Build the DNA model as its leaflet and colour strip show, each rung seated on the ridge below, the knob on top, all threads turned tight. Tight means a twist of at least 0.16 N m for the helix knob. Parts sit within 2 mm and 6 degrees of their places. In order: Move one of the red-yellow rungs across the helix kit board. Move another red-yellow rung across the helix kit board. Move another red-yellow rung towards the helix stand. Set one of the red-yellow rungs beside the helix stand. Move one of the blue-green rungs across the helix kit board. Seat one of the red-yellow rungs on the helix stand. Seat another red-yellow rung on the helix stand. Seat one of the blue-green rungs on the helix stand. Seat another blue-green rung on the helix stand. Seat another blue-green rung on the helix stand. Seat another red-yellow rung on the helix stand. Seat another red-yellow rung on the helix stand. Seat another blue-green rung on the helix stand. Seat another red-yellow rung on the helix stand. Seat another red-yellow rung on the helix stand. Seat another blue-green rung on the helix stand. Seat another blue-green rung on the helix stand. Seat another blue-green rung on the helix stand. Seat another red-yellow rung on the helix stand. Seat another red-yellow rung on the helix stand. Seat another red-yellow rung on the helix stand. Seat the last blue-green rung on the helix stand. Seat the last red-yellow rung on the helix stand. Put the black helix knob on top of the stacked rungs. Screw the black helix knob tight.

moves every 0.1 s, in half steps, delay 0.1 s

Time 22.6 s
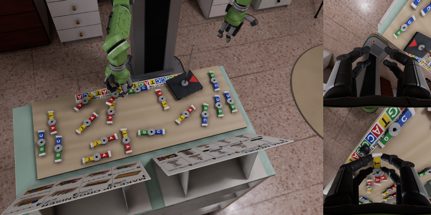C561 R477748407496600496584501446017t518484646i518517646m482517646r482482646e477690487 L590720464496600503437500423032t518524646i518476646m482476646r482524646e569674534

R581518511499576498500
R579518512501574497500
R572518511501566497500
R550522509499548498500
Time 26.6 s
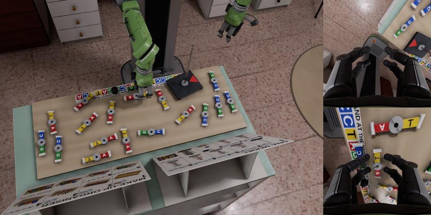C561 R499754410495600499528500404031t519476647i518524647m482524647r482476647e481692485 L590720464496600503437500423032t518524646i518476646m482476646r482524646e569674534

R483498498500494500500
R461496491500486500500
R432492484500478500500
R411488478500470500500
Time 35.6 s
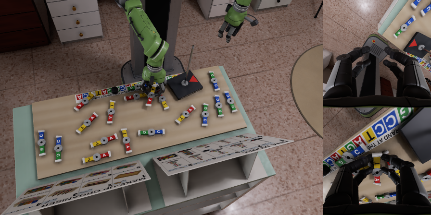C561 R511757414499600494598500478017t518484646i518516646m482517646r482482646e481693488 L590720464496600503437500423032t518524646i518476646m482476646r482524646e569674534

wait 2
R500506500
R500512500
R499516503
R497518504t501511496i499486495m499483493r499516494
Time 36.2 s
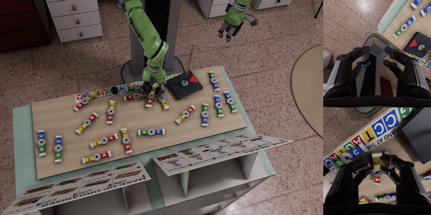C561 R511758413499600494598500478016t518484646i518516645m482517646r482482646e481693488 L590720464496600503437500423032t518524646i518476646m482476646r482524646e569674534

Rt500504499i500496500m500494499r500506499
R498514501t500501500i500502502m500501500r500500499
Rt500500499i500503502r500500499
Rt500500499i500504502m500503500r500499499
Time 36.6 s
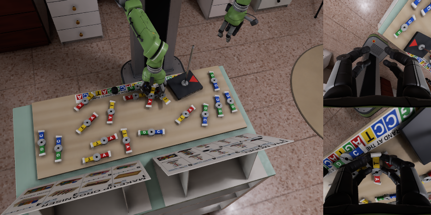C561 R511759414500600494598499478018t518480647i518515644m482517646r482479647e481693488 L590720465496600503437500423032t518524646i518476646m482476646r482524646e569674534

Rt500500499i500505502m500503500r500499500
Rt500498499i500509503m500507500r500497500
Rt501497499i500512504m500507500r500496500
Rt501497500i500514505m500507501r500495501
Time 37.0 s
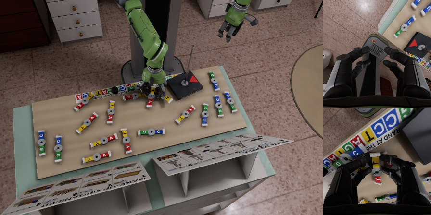C561 R511759413499600494598499478020t518478646i518514642m482521646r482478646e481693488 L590720465496600503437500423032t518524646i518476646m482476646r482524646e569674534

R497510504i500516506m500506501r500495501
R497508504i500518506r500496501
R499498503i500519506
R499486503i500520506
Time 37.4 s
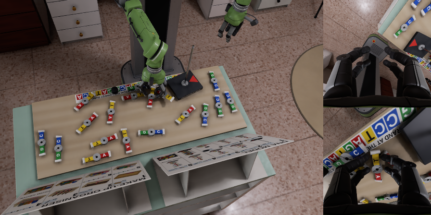C561 R511759414499600494598499478026t519475646i518518644m482526647r482474647e481693488 L590720465496600503437500423032t518524646i518476646m482476646r482524646e569674534

R501478502i500517504m500499500r500501500
R501472502m500498500r500503500
R499480503i500493499m500497500
Ri500488498
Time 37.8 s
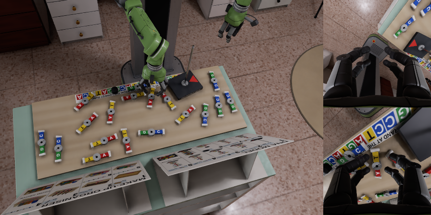C561 R511755414499600494598500478045t519475646i518537649m482526647r482474647e481693488 L590720464496600503437500422032t518524646i518476646m482476646r482524646e569674534

R498498501
Ri500493498
hold
hold
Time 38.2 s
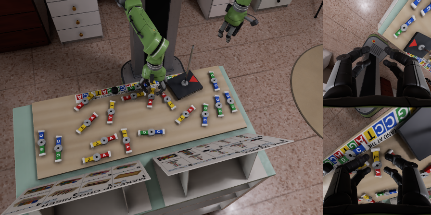C561 R511754414499600494598500478034t519475646i518525647m482524647r482476647e481693488 L590720464496600503437500422032t518524646i518476646m482476646r482524646e569674534

R504498498500488500500
R506496494500472500500
R512494489500452500500
R516492484500436500500
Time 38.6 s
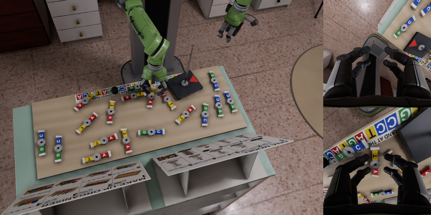C561 R512754413499600494600500491033t519475646i518524647m482524647r482476647e482692487 L590720464496600503437500423032t518524646i518476646m482476646r482524646e569674534

R519492481500428500500
R518492479500426500500
R517492482500424500500
R517492482500424500500
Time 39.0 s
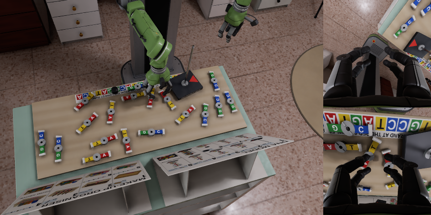C561 R516753408502600495591500542033t519475646i518524647m482524647r482476647e484691483 L590720464496600503437500423032t518524646i518476646m482476646r482524646e569674534

R516492484500424500500
R513494486500424500500
R511496487500424500500
R509498488500424500500
